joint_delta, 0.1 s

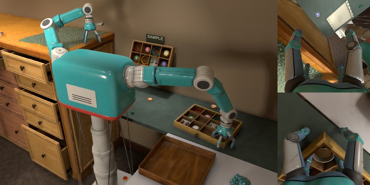R joints 51 97 -119 75 141 -32 -119, 208 -719 27, 1 0 -100, 24 97 0, 95, tips 0 -54 124, 53 0 123, 0 54 123, -54 0 123. L joints 98 75 -60 106 -63 109 -31, 385 289 461, 0 0 -100, 0 -100 0, 126, tips 0 73 123, 73 0 123, 0 -73 123, -73 0 123. Torso joints 537. Base. Camera -1008 -799 1021, 77 40 -50, 45 -89 -2

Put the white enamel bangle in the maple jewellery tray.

R501500500501499500501485t500498500i503500500m500495501r506500501 B500500500
